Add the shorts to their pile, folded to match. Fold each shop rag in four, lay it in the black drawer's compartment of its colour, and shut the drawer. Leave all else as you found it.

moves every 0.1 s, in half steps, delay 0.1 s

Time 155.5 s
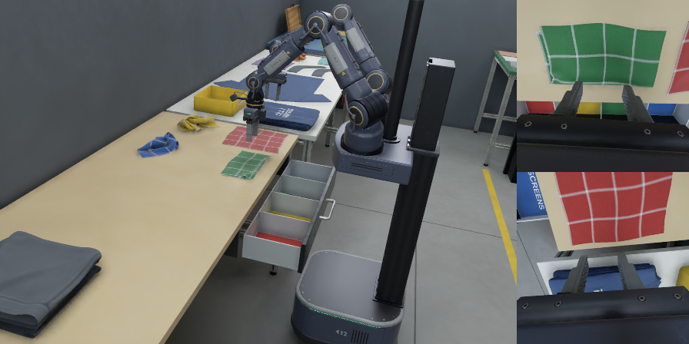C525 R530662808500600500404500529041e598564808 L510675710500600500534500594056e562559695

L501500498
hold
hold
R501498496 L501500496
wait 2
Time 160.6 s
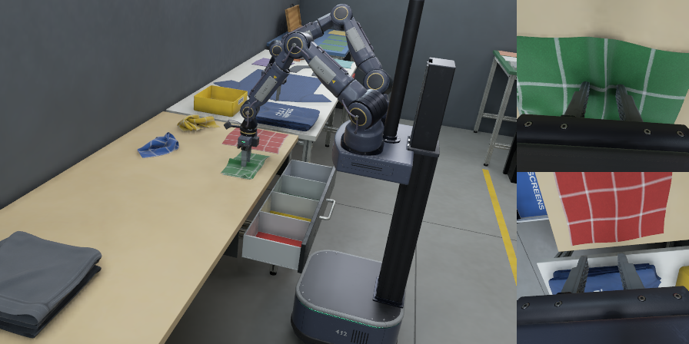C525 R530662808500600501404500529041e598564807 L505704711499600500529500596038e546579703

hold
hold
hold
L501504498500500500494
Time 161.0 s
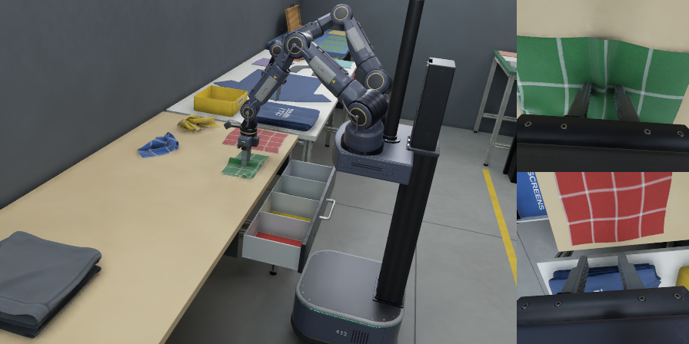C525 R530662808500600501404500529041e598564807 L505704711499600500529500596033e546579703

hold
L502504497
hold
L502504497500500500494
hold
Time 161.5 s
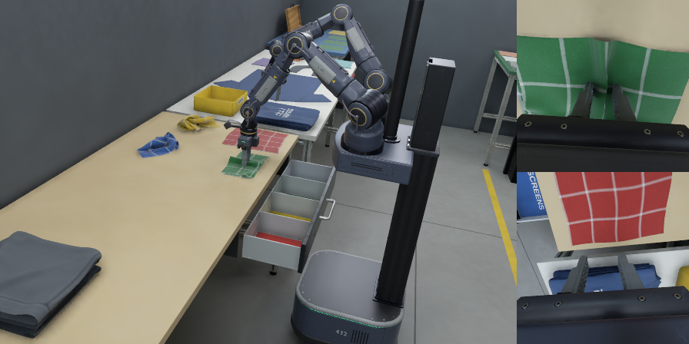C525 R530662808500600501404500529041e598564807 L505704711499600500529500596021e546579703

hold
hold
L503504500500500500494
hold
hold
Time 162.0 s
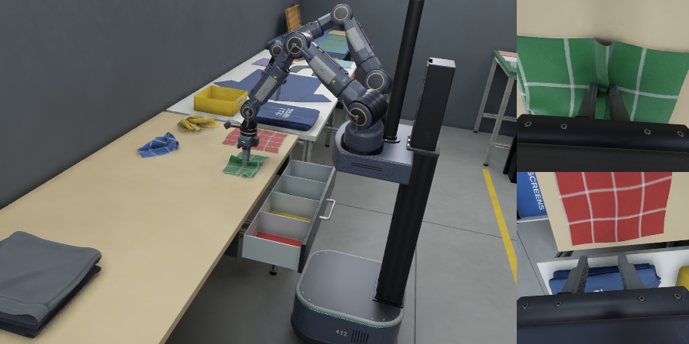C525 R530662807500600501404500529041e598564807 L505704711499600500529500596016e546579703

hold
L504504498500500500494
hold
hold
hold
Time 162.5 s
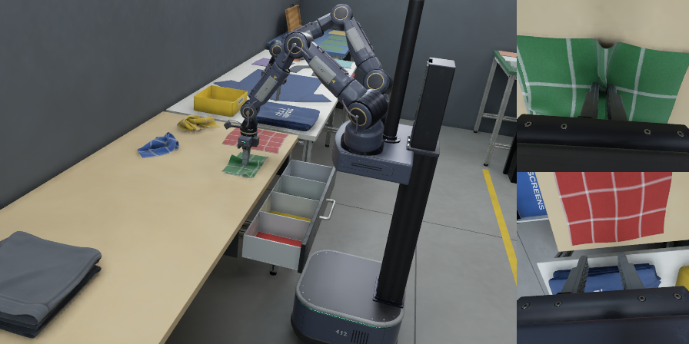C525 R530662808500600501404500529041e598564807 L505704711499600500529500596011e546579703

L503504500498500499496
hold
hold
hold
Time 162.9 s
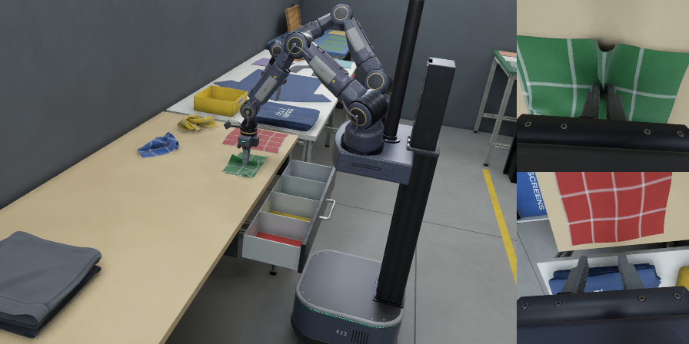C525 R530662808500600501404500529041e598564807 L505704711499600499529501596009e547579703

L502504497503500500495
hold
L503504500500500500500
hold
